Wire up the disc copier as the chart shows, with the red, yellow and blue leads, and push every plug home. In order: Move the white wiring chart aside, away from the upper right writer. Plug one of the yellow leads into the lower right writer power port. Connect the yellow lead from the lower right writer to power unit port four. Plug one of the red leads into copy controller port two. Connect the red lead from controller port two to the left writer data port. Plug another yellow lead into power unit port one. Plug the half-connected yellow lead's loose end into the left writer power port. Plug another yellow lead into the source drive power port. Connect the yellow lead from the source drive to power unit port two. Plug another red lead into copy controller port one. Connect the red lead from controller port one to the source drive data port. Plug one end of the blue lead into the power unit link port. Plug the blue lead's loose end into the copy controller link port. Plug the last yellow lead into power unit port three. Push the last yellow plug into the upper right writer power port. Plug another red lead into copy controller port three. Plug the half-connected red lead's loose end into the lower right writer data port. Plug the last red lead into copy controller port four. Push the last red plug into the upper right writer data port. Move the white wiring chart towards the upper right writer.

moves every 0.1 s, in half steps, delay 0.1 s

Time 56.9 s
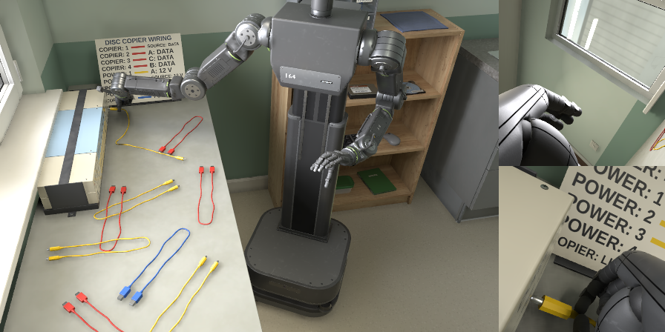C538 R368739653475597499501501600000t511531591i516542592m506538554r491536547l482535543e453689615 L555712509445549432550584520081t513510603i518411604m503410605r489410602l476412586e629694602

hold
R499496497
R504498500
R508498501
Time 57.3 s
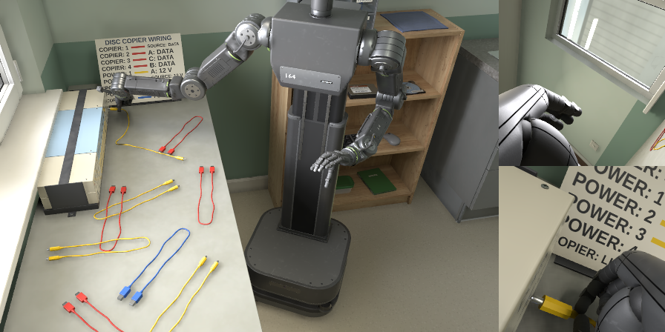C538 R368739653475597499501501600000t511531591i516542592m506538554r491536547l482535543e453690615 L555712509445549432550584520081t513510603i518411604m503410605r489410602l476412586e629694602

R510498502501500498500t506519488i504484486m500500499r500501499
R510498502
hold
R504498500
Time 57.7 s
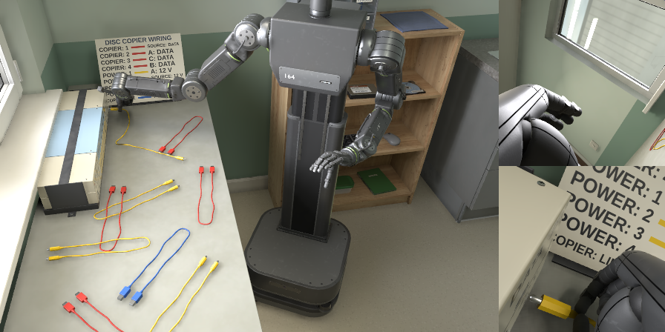C538 R369739653475597499501501600000t511531591i516542592m506538553r492536547l482535543e455691616 L554712509445549432551584520081t513510603i518411604m503410605r489410602l476412586e629694602

hold
hold
R499496497
R497492497
R497492497
